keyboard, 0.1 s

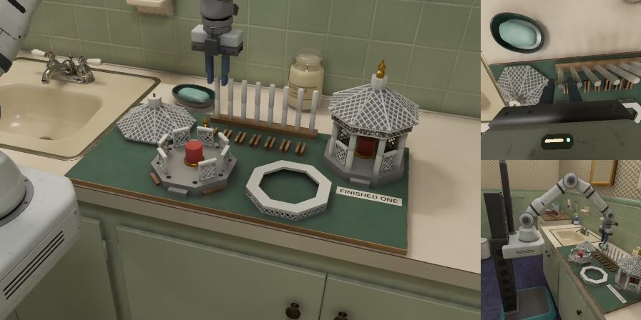R -45 484 1059, 0 100 1, 96 1 -29, 24. Base. Camera 1413, 1 56 83, 100 -2 0

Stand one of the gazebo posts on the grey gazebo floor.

> d1 f1 x24
